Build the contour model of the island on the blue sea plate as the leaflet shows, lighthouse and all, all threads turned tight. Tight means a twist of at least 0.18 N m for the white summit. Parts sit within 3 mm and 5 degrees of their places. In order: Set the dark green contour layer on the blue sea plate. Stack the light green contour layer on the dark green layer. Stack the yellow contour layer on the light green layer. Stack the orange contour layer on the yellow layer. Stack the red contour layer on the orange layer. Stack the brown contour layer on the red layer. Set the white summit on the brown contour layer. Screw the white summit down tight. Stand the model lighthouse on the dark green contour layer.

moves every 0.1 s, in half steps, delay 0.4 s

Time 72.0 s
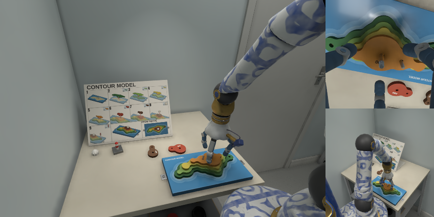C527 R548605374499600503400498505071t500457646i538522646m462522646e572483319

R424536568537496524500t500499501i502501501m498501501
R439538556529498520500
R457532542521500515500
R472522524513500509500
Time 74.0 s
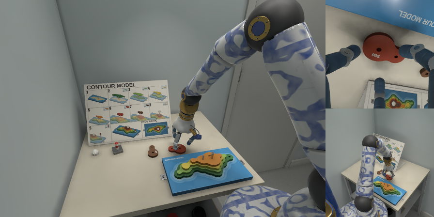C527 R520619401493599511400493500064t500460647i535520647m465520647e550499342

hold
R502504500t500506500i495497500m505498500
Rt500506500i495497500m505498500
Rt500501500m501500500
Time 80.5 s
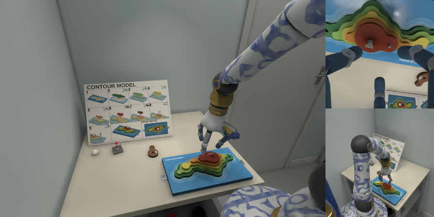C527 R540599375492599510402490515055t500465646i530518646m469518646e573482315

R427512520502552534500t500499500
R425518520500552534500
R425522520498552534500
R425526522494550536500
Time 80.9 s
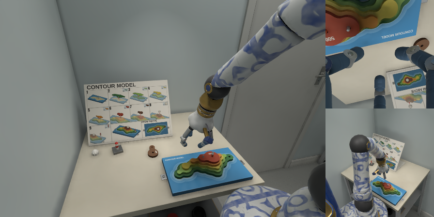C527 R526599380481595523416472546054t500465647i530517646m470518647e570483315

R425532522492550536500
R433532520490544533500
R443530515490536527500
R461520512493526522500
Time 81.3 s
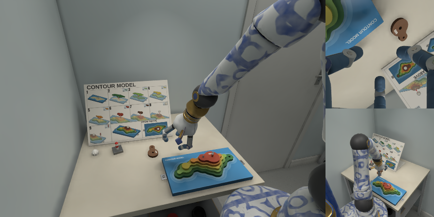C527 R508603385469589534453454575056t500464647i531518647m469518647e560487322

R474514506493516514500
R486508503
hold
R500500500500500502500
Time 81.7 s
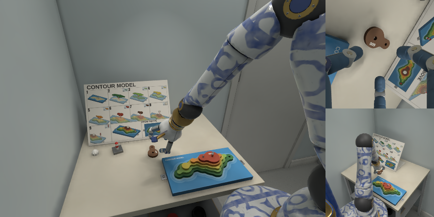C527 R495609389462584539488454588057t500464647i531518647m469518647e555492332

hold
hold
R498508502493500490500
R494516506483500481500
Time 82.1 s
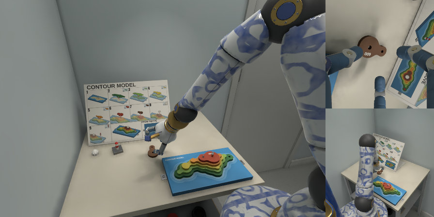C527 R492611390460583539494455589057t500464647i531518647m469518647e555493335

R483520509475498474500
R483524513468500466500e396552468
R485526515464500460500e404570496
R489530517464500458500
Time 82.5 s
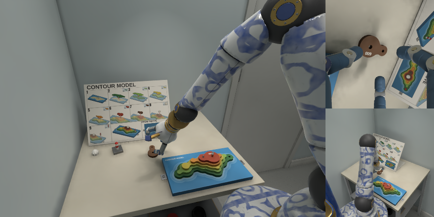C527 R492612390463586536493459591057t500464647i531518647m469518647e548495330

R491536511470500466500
R494538508479500477500
R498534504489500489500
R498530500496500496500t500502500i498499500m502499500
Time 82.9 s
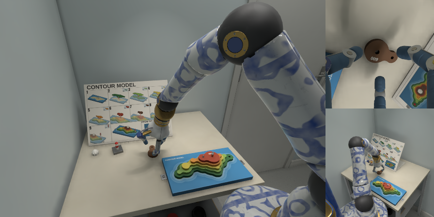C527 R489617392486598513485484598057t500464647i531518647m469518647e528508329

R500518500t500505500i495497500m505497500
Rt500505500
Rt500505500m505497500
Rt500505500i495497500m505497500
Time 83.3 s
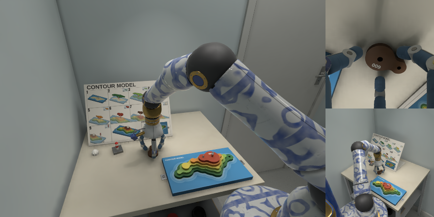C527 R489624394501600500484500599057t500464647i531518647m469518647e522517333

Rt500505500m505497500
Rt500501500i495497500m501499500
Rt500506498i492496497m509495497
Rt500514495i483490493m518489492
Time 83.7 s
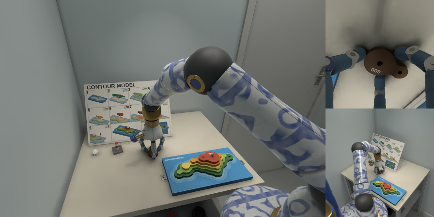C527 R489626394501600501484500599047t500470647i528516647m473516647e522519334

Rt500521491i475486487m526485486
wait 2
R502482500
R506460498500496500500m524485488
R525450491500482502500
R545452485500468502500
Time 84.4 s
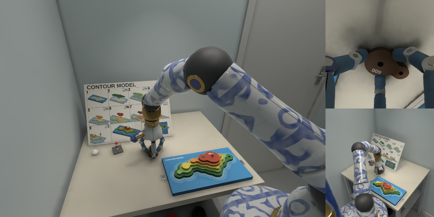C527 R489626394501600500484500599041t500473646i525515646m476515646e521519334

R565452480500454500500
R578450475500442498500
R586450471498438498500
R588452471498436500500
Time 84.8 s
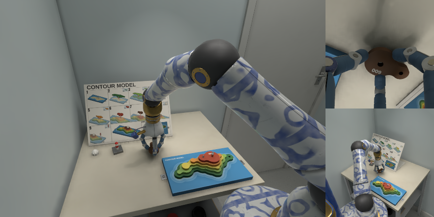C527 R492619392500600500476500597041t500473646i525515646m476515646e527510332

R588458471498436500500
R588464471500436498500
R588470471500436498500
R588476471500436498500
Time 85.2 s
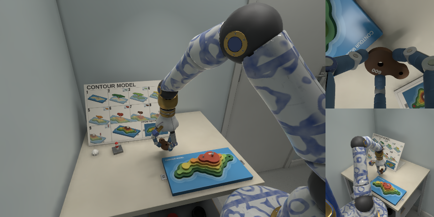C527 R506610388500600501444500583041t500473646i525515646m476515646e538500329

R588486471498436498500
R584496473498438498500
R576502476500442498500
R565506480500452500500
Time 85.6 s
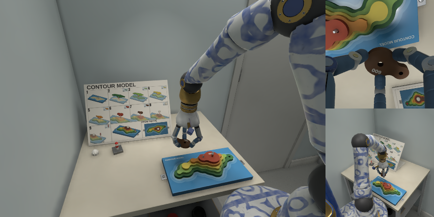C527 R524602381500600500412499548041t500473646i525515646m476515646e555489324

R545512485498468498500
R527516492498482498500
R512510495500492498500
R504502498
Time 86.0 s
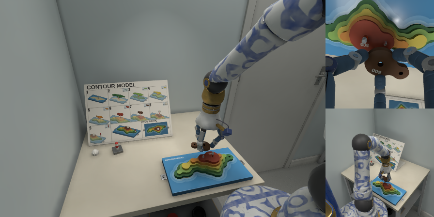C527 R544601374500600500400500500041t500473646i525515646m476515646e569483318

hold
hold
R498502502500498500500
R498506502i477486489m523484488
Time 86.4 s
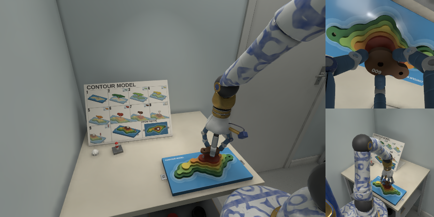C527 R549603373500600500401500488041t500473646i525515646m476515646e570483318

R498510500
R500512500
R500514500
R500514500
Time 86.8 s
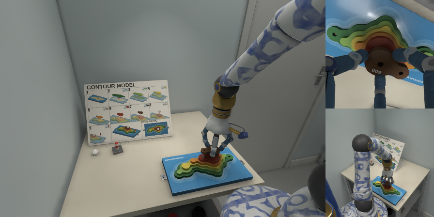C527 R549603373500600500401500487041t500473646i525515646m476515646e570484319

R500514500
R500512500
R500508500
hold
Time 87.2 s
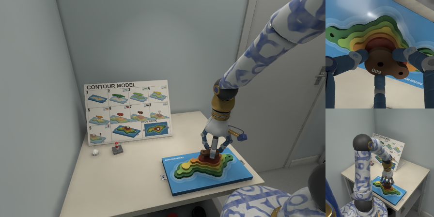C527 R548606373500600500401500487041t500473646i525514646m476514646e568484320

hold
R500506500498502500500
R500504500498504500500
R500504500500504500500
hold
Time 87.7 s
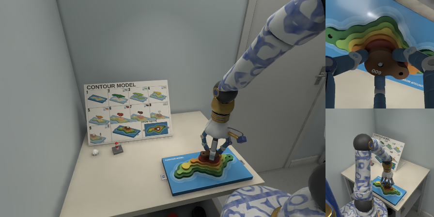C527 R548607373500600500401500487041t500473646i525515646m475514646e568484321

R502506498
hold
R500508500
hold
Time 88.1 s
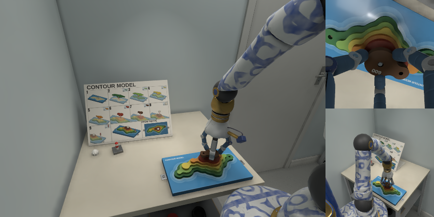C527 R548607373500600499401500489041t500473646i525514646m475514646e568485321

hold
R500506500
R500504500
hold
R502506498
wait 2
R500504500
hold
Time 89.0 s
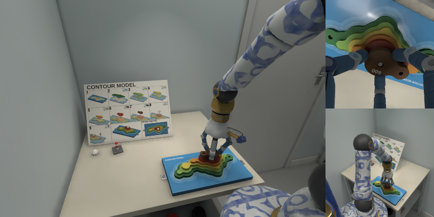C527 R548607373500600500401500489041t500473646i525515646m475514646e568484321

R500500502
hold
R500500500
hold
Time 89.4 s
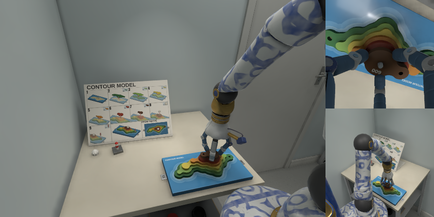C527 R549608372500600499401500489041t500473646i525515646m475514646e567485321

hold
R500506500
R500512500t500515494i483489492m518488491e486504505
R500510500t500505498i494496498m506496498
Rt500499500i501500500m499500500
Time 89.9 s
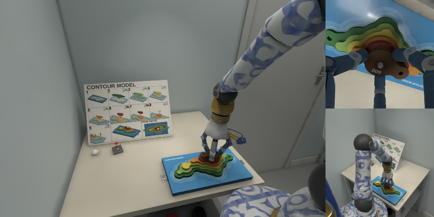C527 R549608372500600499401500489041t500473646i525515646m475514646e567485322

Rt500499500i501501500m499501500
Rt500499500i501501500m498501500
Rt500499500i501501500m498501501
Rt500496500i503502500m495503501
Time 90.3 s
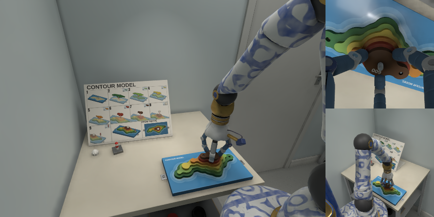C527 R549609372500600499401500489042t500471646i526514646m475514646e566485322

Rt500495500i503502500m494503501
Rm494504501
Ri500501500m494504501
Rm498501501
hold
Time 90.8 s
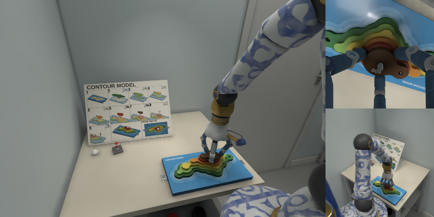C527 R549610372500600500401500489050t500467647i530517646m473516646e566485322

Rm501499500
hold
hold
R500478500
R494460502500498500500t500502500i498499500m502499500
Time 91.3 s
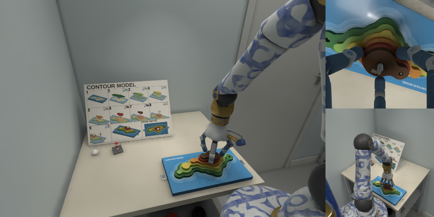C527 R549610372500600499401500489055t500465647i530518646m469518647e565485322

R476460503504490504500t500505499i495496499m506496498
R452472505509480511500t500502500i499499500m502499500
R419484507515466517500t500505499i494496498m507496498
R395492510521454519500t500499501i501501501m499501501
R383498511525450520500
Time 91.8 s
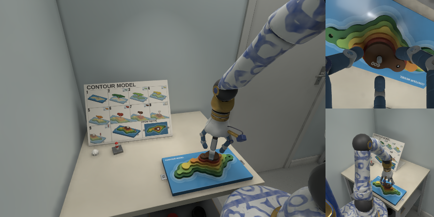C527 R546604373499600501401499486051t500467646i528517646m471517646e568484319

R379500511527450518500i503502501
R375502511527450516500t500499500
R373504512527450514500
R375506513527450510500
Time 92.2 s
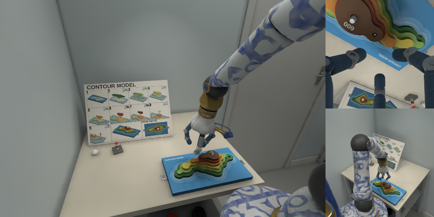C527 R526602376485598512410492457047t500468647i527516646m473516646e567484318

R377508513530450508500
R375510513530452506500
R375512513528452504500
R375514513528454502500
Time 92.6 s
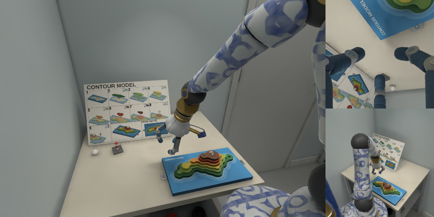C527 R499602379471593523433497426050t500467647i528516647m472516647e558487322

R375516513528454500500
R377520513526454498500e427554514
R377522513526454496500e429562514
R375524513526456496500e431570520
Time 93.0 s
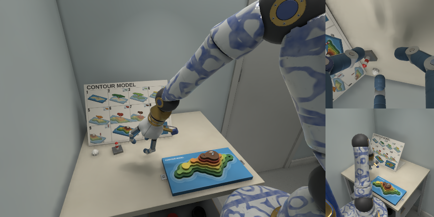C527 R472605383461587529462513408050t500467647i528517647m472516647e545495328

R379524515524458493500e436574524
R393522514520462493500e445574523
R411522511518466495500
R436516506514474497500
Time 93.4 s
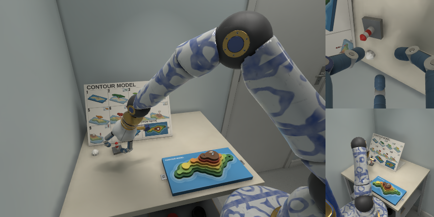C527 R446609386454584530495531405050t500467647i528517647m472516647e530508332

R459510508508484496500
R480506503
R494504502502498502500
hold
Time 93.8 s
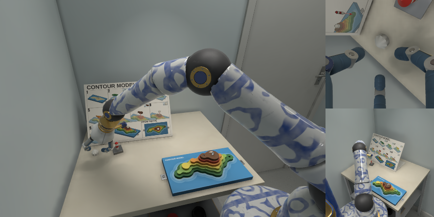C527 R426613388452583529520542412050t500467647i528517647m472516647e520522336

hold
hold
hold
R498502506506502492500
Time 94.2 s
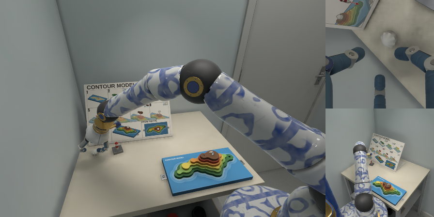C527 R424614388451582529523544413050t500467647i528517647m472516647e519525337

R495506512513506485500
R493512516519510477500
R493514522524512471500
R491514521526512469500
R491516517524510473500
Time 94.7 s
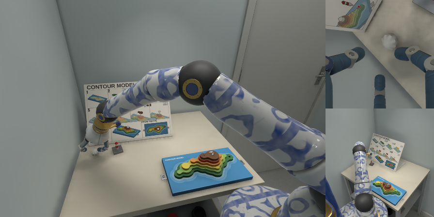C527 R423614390456583533524546415050t500467647i528517647m472516647e516527334

R495524512517508483500
R498534506511504491500
R500532504506502496500
R500524502t500503500i498499500m503498500
